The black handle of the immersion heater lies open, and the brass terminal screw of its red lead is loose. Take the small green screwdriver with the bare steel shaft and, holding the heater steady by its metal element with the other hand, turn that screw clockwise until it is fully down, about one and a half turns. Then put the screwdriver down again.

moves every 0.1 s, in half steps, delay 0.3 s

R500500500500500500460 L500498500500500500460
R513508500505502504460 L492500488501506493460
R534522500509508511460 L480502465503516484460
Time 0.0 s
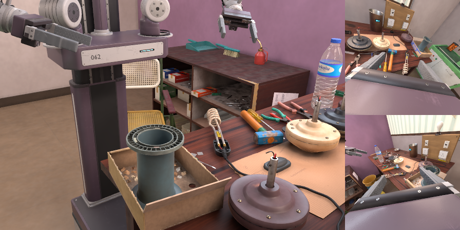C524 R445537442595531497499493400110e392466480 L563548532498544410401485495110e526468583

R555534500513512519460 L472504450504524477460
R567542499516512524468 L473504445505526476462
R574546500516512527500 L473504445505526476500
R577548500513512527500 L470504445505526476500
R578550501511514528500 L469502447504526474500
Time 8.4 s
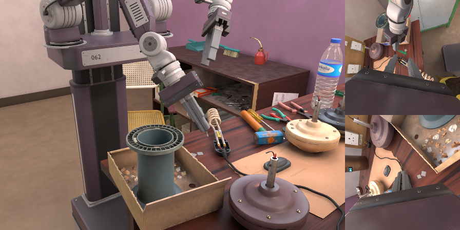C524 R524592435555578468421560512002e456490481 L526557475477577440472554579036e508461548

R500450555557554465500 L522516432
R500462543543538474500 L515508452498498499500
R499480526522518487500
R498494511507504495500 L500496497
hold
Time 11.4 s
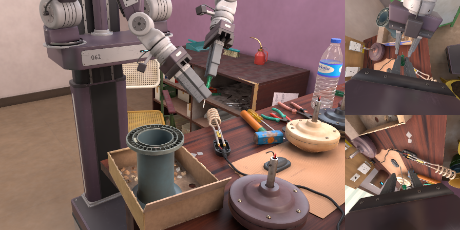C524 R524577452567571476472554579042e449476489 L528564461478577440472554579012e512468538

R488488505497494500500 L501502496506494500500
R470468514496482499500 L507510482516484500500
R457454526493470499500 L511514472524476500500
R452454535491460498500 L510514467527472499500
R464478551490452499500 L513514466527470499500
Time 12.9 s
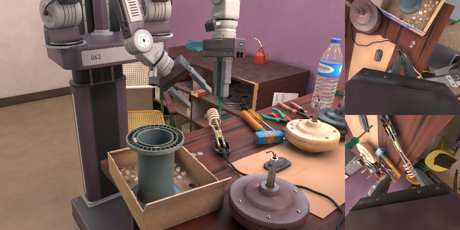C524 R524590482568570523427564523078e454485484 L535575447499598479432515571012e509487516

R507518519
R500502506500498500500
L496498502500500500500
hold
hold
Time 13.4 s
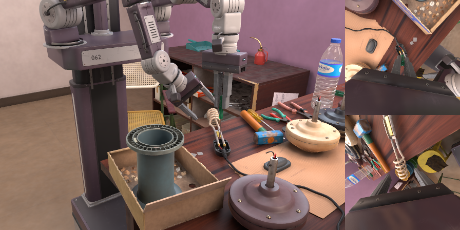C524 R531604493562570535425566500078e463499484 L536582447502600496419504559012e510505508

R512516508 L499502502500530500500
R527532515 L500506503500558497500
R536540520 L500508503500572497500
R536538520 L497508503501574498500
R531534519 L497508503503572497500
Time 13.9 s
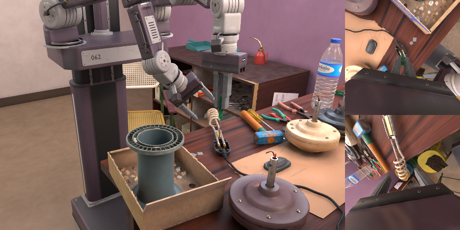C524 R531605494561570536425566500078e464500485 L535582446501600496424504565012e510507508

R525526514 L497508503501568496500
R513514509 L497504503500544497500
hold
L497498503500502500500
R497498500
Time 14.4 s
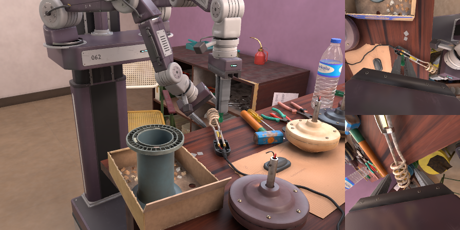C524 R540614498561571536424565500078e469511488 L536585447502600496479504598012e510507508

hold
R497498500498500499460
R499498502498500499460
R499498502500500500460
R499498502500500500460
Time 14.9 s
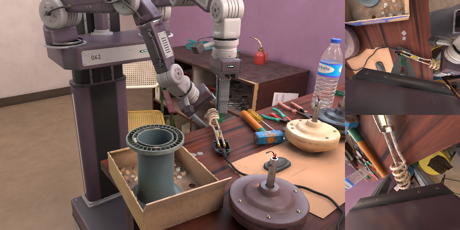C524 R541615498561570536425566500078e469512488 L536585447502600496486504599012e510507508

R499498502500500500490
R499498502500500500490
R499498502500500500490
hold
hold
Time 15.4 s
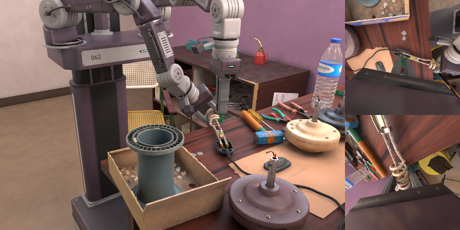C524 R541615498561571535425566500042e470512489 L536585447502600496486504599012e510507508

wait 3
L506500502500498500500
L511502502500496500500
hold
L502498504
hold
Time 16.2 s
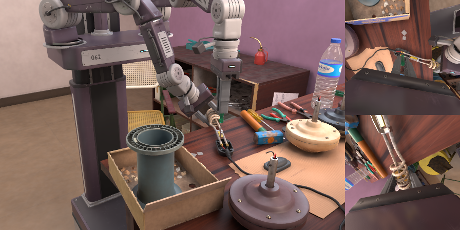C524 R541615498561571535424566500041e470512489 L537585447502600496485504599012e510508508

L497498503
hold
hold
hold
L497502503498498499500
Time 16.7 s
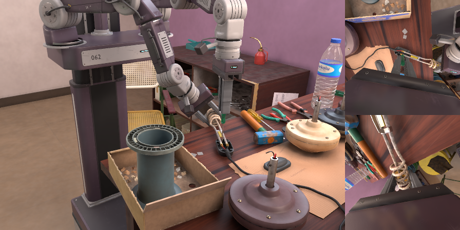C524 R541615498561571535424566500041e470512489 L538585447502600496484504599012e511509508

L497504503
L499506502
L499506502
L497506503
L497498503
hold
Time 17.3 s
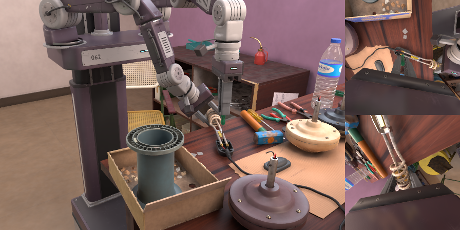C524 R541615498561571535424566500041e470512489 L537586447502600496483505599012e511509508

hold
hold
hold
hold
L496502502
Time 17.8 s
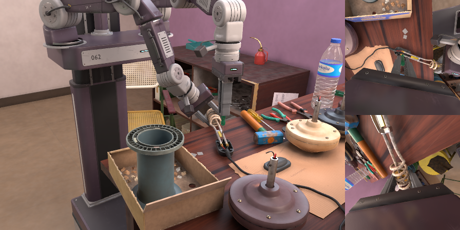C524 R541615498561571535424565500041e470512489 L538587447502600496483505598012e511509508

L496506502500506500500
L496506502500534500500
L497506503501566498500
L497506503500588497500
L497506503501600496500
L496506502502606494500
L497506500502610494500
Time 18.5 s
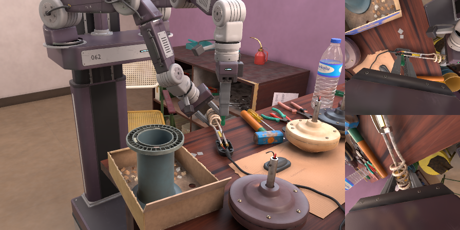C524 R541615498561571535424565500041e470512489 L537587447502600495515504599012e511509508

L499506502504610495500
L499506502504608495500
L497506503502608494500
L497506503502608494500
L497506503502608494500
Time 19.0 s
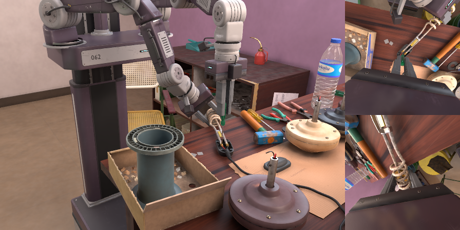C524 R541615498561571535424565500041e470512489 L537587447502600495589501545012e511509508

L497506503502608494500
L497506503502608494500
L499506502502608494500
L499506502502608494500
L499506502501608496500
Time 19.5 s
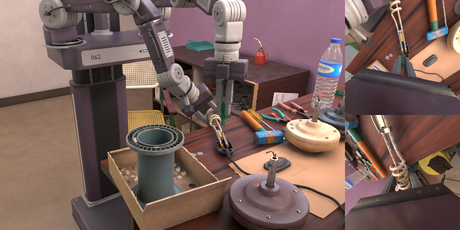C524 R541615498561571535424565500041e470512489 L537587447502600495588496453012e511508508

L499506502501610496500
L499506502502610494500
L499506502501608493500
L499506502501608493500
L499506502501608496500
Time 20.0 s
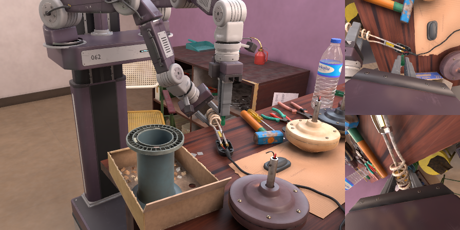C524 R541615498561571535424565500041e470512489 L537587447501600495510495401012e511509508

L500504500501602496500
L500498500500566497500
L497490500500518497500
L497488500499460502500
L497490503499414504500
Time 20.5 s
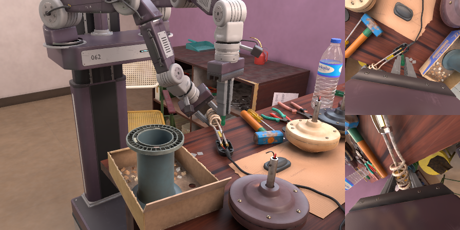C524 R541615498561571535424565500041e470512489 L537587447501600495427498431012e511508508

L497494503498392506500
L497494503499388504500
L497494503499388504500
L497496503498388506500
L497496503498388506500
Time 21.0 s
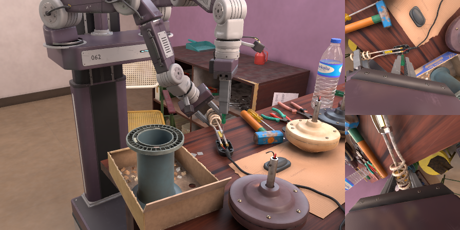C524 R541615498561571535424565500041e470512489 L538585447502600495476495403012e511507508

L497498503498388506500
L497500503498388506500
L497498503498386506500
L497498503498386506500
L497498503498388506500
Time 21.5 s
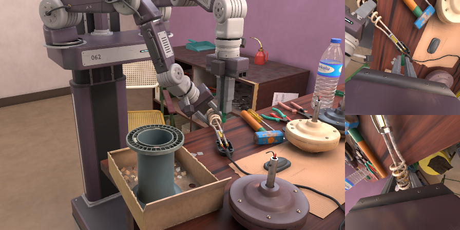C524 R541615498561571535424565500041e470512489 L538585447502600495570495428012e511507508

L497498503498388506500
L497498503499388504500
L496498502499388504500
L496498502498394506500
L497498503497432503500
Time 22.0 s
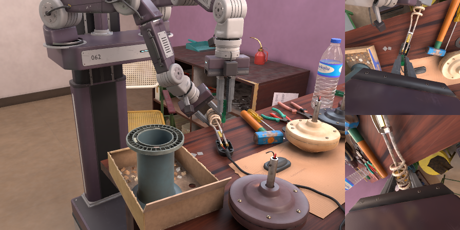C524 R541615498561571535424566500041e470512489 L538585447502600495598499522012e511507508

L499498504499474502500
hold
L499498502
hold
hold
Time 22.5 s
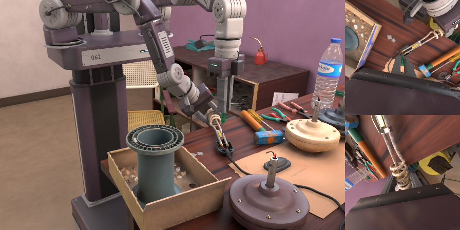C524 R541615498561571535424566500041e470512489 L537585447502600495567502574012e511507508

hold
hold
hold
L496498505
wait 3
L497504500
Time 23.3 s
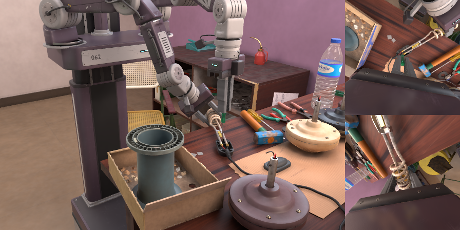C524 R541615498561571535424566500041e470512489 L537585447502600495568502574012e511507508

L497510500
L497514500
L497512503501504498500
L497506503501532498500
L497506503503566497500
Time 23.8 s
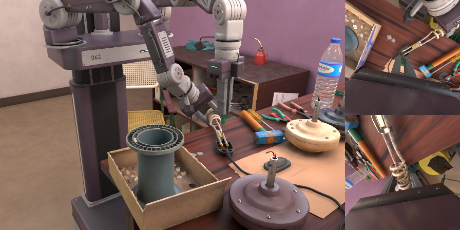C524 R541615498561571535424565500041e470512489 L537586447502600495568502574012e511507508

L497506503503590497500
L497506503502600494500
L497506503502606494500
L497506503502608494500
L499506502504608495500
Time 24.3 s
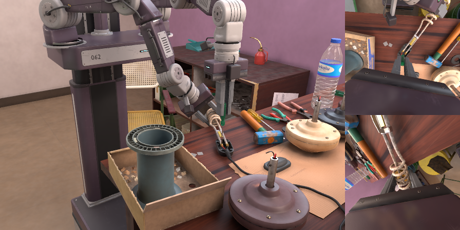C524 R541615498561571535424565500041e470512489 L537587447502600495594500533012e511509508

L499506502504606495500
L499506502501606496500
L497506503501608496500
L499506502501608496500
L497506500502608494500
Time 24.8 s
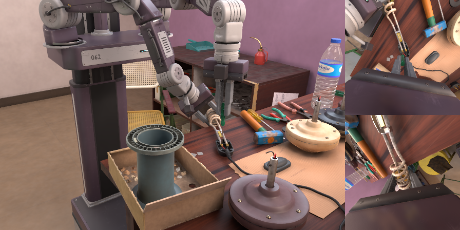C524 R541615498561571535424565500041e470512489 L537587447502600496582496442012e511510507

L497506500501606496500
L497506500501606496500
L499506502501608496500
L497504500501602496500
L497496500501564498500
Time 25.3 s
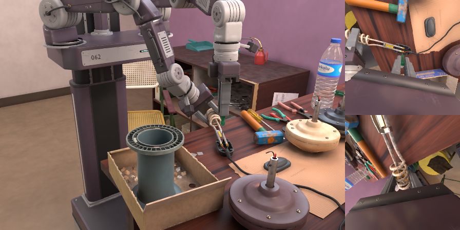C524 R541615498561571535424565500041e470512489 L537587447502600496500496400012e511509508

L497490500500518500500
L499488502499460502500
L497490503497414503500
L497492503496392505500
L497494503498388506500
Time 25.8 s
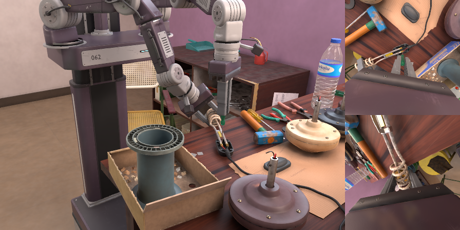C524 R541615498561571535424565500041e470512489 L537586447502600496450497413012e511508508

L497496503498388506500
L497496503499388504500
L497496503499388504500
L497498503498388506500
L497498503498388506500
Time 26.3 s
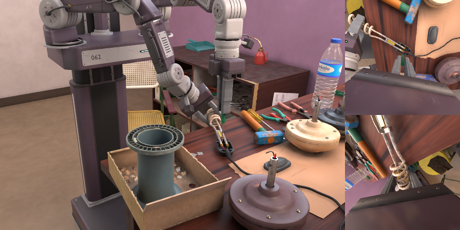C524 R541615498561571535424565500041e470512489 L537585447502600495543495410012e511507508

L497498503498388506500
L497498503499386504500
L497498503499386504500
L497498503496388505500
L497498503496388505500
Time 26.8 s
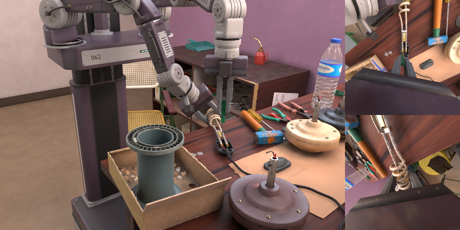C524 R541615498561571535424565500041e470512489 L537585447502600496598497479012e511508508

L497498503498388506500
L499498502499394504500
L497498503499432502500
L497498503499474502500
hold
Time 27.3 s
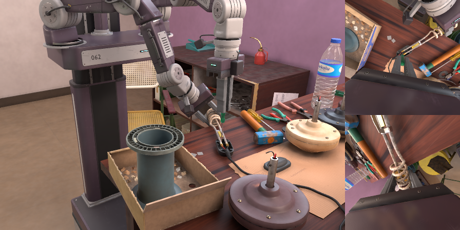C524 R541615498561571535424566500041e470512489 L537585447502600496562502579012e511507508

L497500503500500500500
hold
hold
L499504502
L499516502
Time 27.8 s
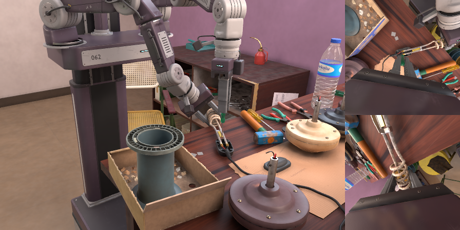C524 R541615498561571535424565500041e470512489 L537585447502600496544503590012e511507508

L499522502500512500500
L499514502500534497500
L499508502500560497500
L499506502501588496500
L499506502502604494500
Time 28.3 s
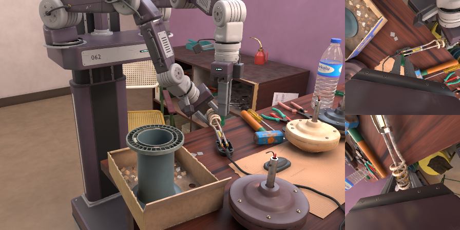C524 R541615498561571535424565500041e470512489 L537587447502600496550503587012e511509508

L499508502502610494500
L499508502502610494500
L499506502502610494500
L497506500502610494500
L497506500502612494500
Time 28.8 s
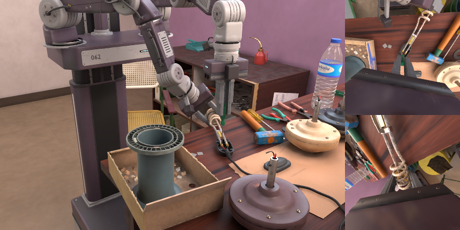C524 R541615498561571535424565500041e470512489 L537587447502600495598499522012e511508508

L499508502502612494500
L499508502504612495500
L499508502504610495500
L499508502502612494500
L499508502501604496500
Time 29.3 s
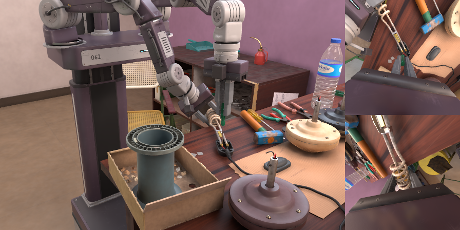C524 R541615498561571535424565500041e470512489 L537587447502600495572495431012e511508508

L499508502501592496500
L499510502503574497500
L499510502503558497500
L499510502501540498500
hold
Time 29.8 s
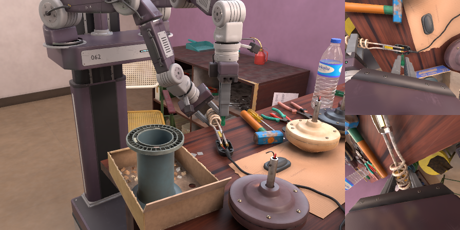C524 R541615498561571535424565500041e470512489 L537587447502600495492495400012e511509508

hold
hold
R499498502500500500529 L496480502
L496456502
L497458503
hold
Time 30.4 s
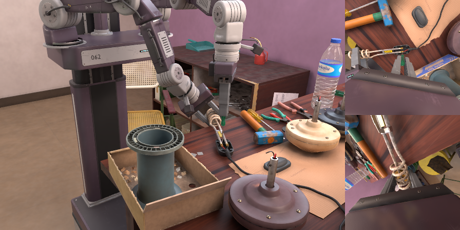C524 R541615498561571535424565500041e470512489 L537587447502600496471496404012e511510508

L497496503
hold
hold
L497498503
hold
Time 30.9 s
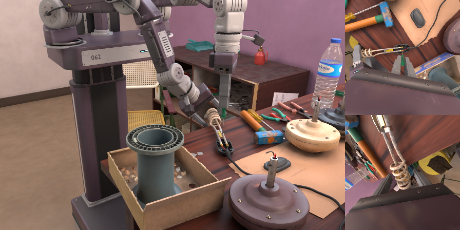C524 R541615499561571535424565500070e470512489 L537581447502600496470496405012e511507508

hold
hold
R479478490 L495484493495508490508
R460458479 L490474481489514482500
R441442470 L476484463486518477500
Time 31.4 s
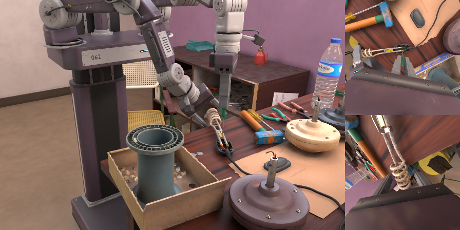C524 R541615498561571535424565500070e470512489 L537581447502600496470496405012e511507508

R428440467 L466506447486520477500
R417448465500498500500 L464520437484520476500
R409460464 L465526436484520476500
R405468466502496501500 L470532443484520476500
R404474467502496501500 L475538452484520476500
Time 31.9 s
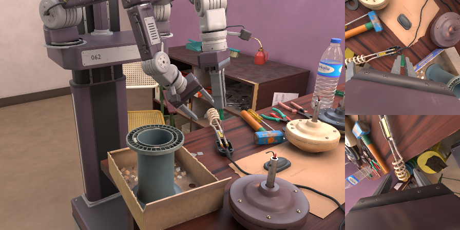C524 R528603492562571535425566500070e463500484 L533580438516597485456493410013e504499508

R403478469500494500500 L483548467486518477500
R401480468 L491552479486518480500
R402478466500496500500 L498546490487514484500
R404478467502496501500 L497538500492510488500
R404480470502496501500 L485534514498506496500
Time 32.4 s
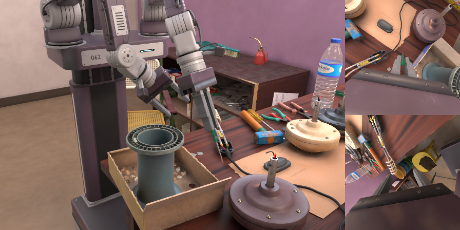C524 R504596483561570536425566498070e449489475 L527590425532589469440494420013e495503505

R407480470500496503500 L473534525503504505500
R416482472499496502500 L467540529509502511508
R430486477499496502500 L468546528511500512500
R459492489 L473550525511500512500
R486496498502498501500 L477550520509500511500
